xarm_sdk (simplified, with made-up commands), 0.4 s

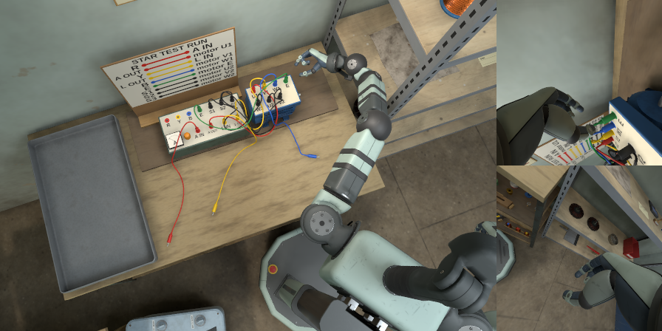R 383 -257 971, -28 -16 -94, 81 49 -33, 17, tips 13 18 104, 13 60 105, 5 36 63, -8 34 56. L 510 544 1038, -67 46 -58, -56 -83 -1, 17, tips 13 -18 104, 13 -60 105, 5 -37 62, -9 -34 55. Base. Camera -114 304 2268, 19 14 -97, 59 -81 0
right.set_servo_cartesian([382.9, -257.5, 971.4, -160.9, -0.4, 121.3])
right.set_gripper_position(183)
right.move_thumb(12.6, 18.4, 104.4)
right.move_index(12.6, 60.4, 105.1)
right.move_middle(5.0, 36.3, 62.8)
right.move_ring(-8.3, 33.6, 55.5)
left.set_servo_cartesian([509.6, 543.9, 1038.4, -179.5, 54.3, -33.6])
left.set_gripper_position(184)
left.move_thumb(12.6, -18.5, 104.3)
left.move_index(12.8, -60.1, 105.2)
left.move_middle(5.4, -36.9, 62.5)
left.move_ring(-8.7, -33.8, 55.5)
base.move(0.0, 0.0, 0.0)

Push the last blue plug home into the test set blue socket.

right.set_servo_cartesian([383.1, -257.5, 971.3, -160.8, -0.4, 121.3])
right.set_gripper_position(184)
right.move_thumb(12.7, 18.3, 104.4)
right.move_index(12.5, 60.4, 105.1)
right.move_middle(5.7, 36.3, 63.2)
right.move_ring(-8.3, 33.4, 55.6)
left.set_servo_cartesian([488.6, 533.0, 1070.9, -181.5, 48.7, -36.5])
left.set_gripper_position(185)
left.move_thumb(12.7, -18.2, 104.3)
left.move_index(12.6, -60.4, 105.3)
left.move_middle(5.3, -36.9, 62.6)
left.move_ring(-8.7, -33.6, 55.3)
base.move(0.1, -0.1, 0.0)
